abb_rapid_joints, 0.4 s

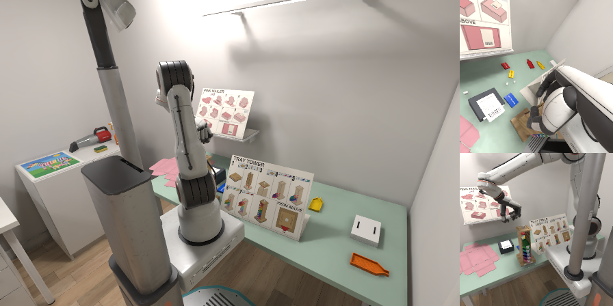R joints -64 12 101 -66 107 98, 381 359 1116, 5 2 -100, 51 -86 1, 15, tips 24 41 155, 25 93 157, 9 61 105, -14 57 94, -31 55 84. Torso joints 571. Base. Camera -308 -504 1561, 66 62 -42, 66 -75 -5
MoveAbsJ [-64.0,12.2,100.6,-66.1,106.9,97.8], vmax, fine, tool0;
g_MoveTo 14.8;
Set_thumb [24.0,41.0,154.7];
Set_index [24.5,92.8,156.8];
Set_middle [8.9,61.4,105.1];
Set_ring [-13.8,57.2,93.9];
Set_little [-30.5,55.5,84.4];
Set_torso [570.9];
Set_base [0.0,0.0,0.0];

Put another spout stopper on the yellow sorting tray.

MoveAbsJ [-56.9,18.3,101.6,-63.9,87.9,96.2], vmax, fine, tool0;
g_MoveTo 14.4;
Set_thumb [24.1,41.1,154.7];
Set_index [24.6,92.3,156.7];
Set_middle [8.9,61.5,105.3];
Set_ring [-13.8,57.3,93.7];
Set_little [-29.9,55.6,84.0];
Set_base [0.0,0.1,0.0];
